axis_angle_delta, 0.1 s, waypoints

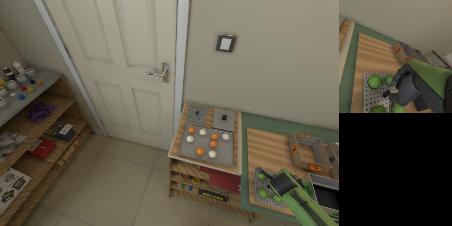R 335 -503 70, 0 -5 -100, 47 -88 5, 18, tips 15 30 124, 24 63 125, 6 63 125, -10 40 66. Base. Camera 129 -9 821, 67 -8 -74, -11 -99 0

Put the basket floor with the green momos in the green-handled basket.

position: 0.2 0.1 0.0; rotation: 0.20 -0.13 -0.97 4.6; gripper: 1.9; thumb: 0.0 0.0 0.0; index: 0.0 0.0 0.0; middle: 0.0 0.0 0.0; ring: -0.1 0.0 0.0
base: 0.0 0.0 0.0
